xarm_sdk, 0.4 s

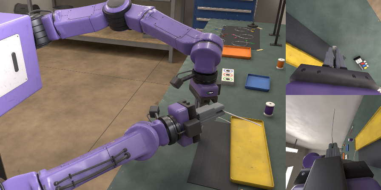R 699 90 1004, 71 69 13, 24 -6 -97, 4. L 647 196 907, 1 0 -100, -50 86 0, 10. Camera 731 -574 1381, -29 84 -47, 95 32 0
right.set_servo_cartesian([698.5, 89.8, 1003.7, -82.1, -11.8, -47.3])
right.set_gripper_position(33)
left.set_servo_cartesian([647.4, 196.0, 906.8, -179.8, 0.3, -149.7])
left.set_gripper_position(93)

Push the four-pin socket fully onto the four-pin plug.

right.set_servo_cartesian([698.7, 90.0, 1003.4, -82.2, -11.8, -47.3])
right.set_gripper_position(0)
left.set_servo_cartesian([647.2, 195.8, 914.4, -180.0, 0.1, -149.7])
left.set_gripper_position(4)
